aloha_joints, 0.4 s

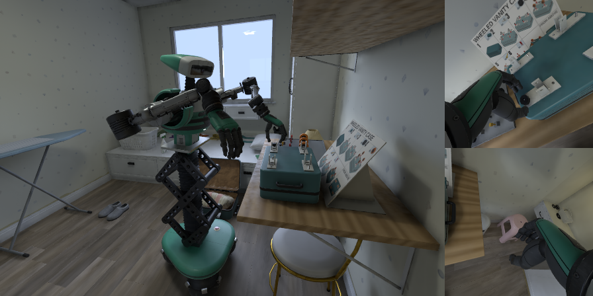R joints 132 98 -107 115 -115 86 -131, 423 -490 1116, 1 1 -100, 82 -57 0, 42, tips 15 18 125, 21 75 125, 4 76 125, -12 76 122, -28 78 109. L joints 113 22 -108 104 67 -71 90, 506 -16 1030, 0 -2 -100, -100 -2 0, 42, tips 15 -18 124, 23 -75 125, 6 -75 126, -10 -40 66, -22 -39 60. Torso joints 291. Base. Camera 632 -1106 1336, -34 89 -30, 94 35 -4
[1.979, 0.389, -1.880, 1.810, 1.165, -1.243, 1.563, 0.44, 0.015, -0.018, 0.124, 0.023, -0.075, 0.125, 0.006, -0.075, 0.126, -0.010, -0.040, 0.066, -0.022, -0.039, 0.060, 2.298, 1.717, -1.870, 2.015, -2.002, 1.499, -2.280, 0.44, 0.015, 0.018, 0.125, 0.021, 0.075, 0.125, 0.004, 0.076, 0.125, -0.012, 0.076, 0.122, -0.028, 0.078, 0.109, 0.291, 0.000, 0.000, 0.000]

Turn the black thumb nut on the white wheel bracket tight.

[1.975, 0.278, -1.875, 1.724, 1.211, -1.439, 1.821, 0.44, 0.015, -0.019, 0.124, 0.023, -0.075, 0.125, 0.006, -0.076, 0.125, -0.010, -0.040, 0.066, -0.021, -0.039, 0.060, 2.299, 1.717, -1.869, 2.015, -2.001, 1.500, -2.280, 0.44, 0.015, 0.019, 0.124, 0.021, 0.075, 0.125, 0.004, 0.076, 0.125, -0.012, 0.076, 0.122, -0.028, 0.078, 0.109, 0.291, 0.000, 0.000, 0.000]
